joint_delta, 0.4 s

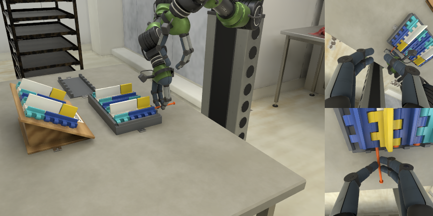R joints -39 14 66 32 -52 126, 447 141 44, -1 0 -100, -18 -98 0, 0, tips 0 -8 145, 12 8 146, -12 9 146. L joints 13 3 112 41 -103 114, 483 240 232, 0 0 -100, 38 -93 0, 22, tips 0 20 145, 12 -19 147, -12 -19 147. Torso joints 826. Base. Camera 1066 879 482, -58 -69 -42, -77 64 1

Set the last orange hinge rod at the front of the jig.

R497497504497504502505t500497501i500504500m500504500 L500500500500500500499t500500500i500500500m500500500
